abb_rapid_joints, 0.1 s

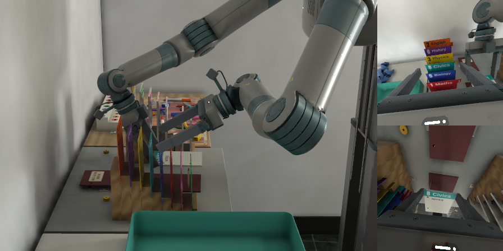R joints 54 -1 -70 46 71 -98 46, 558 8 94, -47 2 -88, -4 -100 0, 104. L joints 34 45 -85 132 -23 -85 88, 530 191 225, 87 0 -50, 0 -100 0, 128. Torso joints 898. Base. Camera 480 1567 760, -1 -94 -34, -100 1 1
T_ROB_R: MoveAbsJ [54.2,-0.6,-69.5,45.7,70.7,-98.2,45.6], vmax, fine, tool0;
T_ROB_R: g_MoveTo 103.9;
T_ROB_L: MoveAbsJ [33.9,45.5,-84.8,131.9,-22.6,-85.3,88.1], vmax, fine, tool0;
T_ROB_L: g_MoveTo 128.0;
Set_torso [898.4];
Set_base [0.0,0.0,0.0];

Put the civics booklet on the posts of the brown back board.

T_ROB_R: MoveAbsJ [54.6,-1.6,-69.6,42.9,70.5,-97.6,43.9], vmax, fine, tool0;
T_ROB_R: g_MoveTo 96.0;
T_ROB_L: MoveAbsJ [34.2,45.7,-84.6,130.9,-22.2,-83.8,88.2], vmax, fine, tool0;
Set_base [0.1,0.0,0.0];
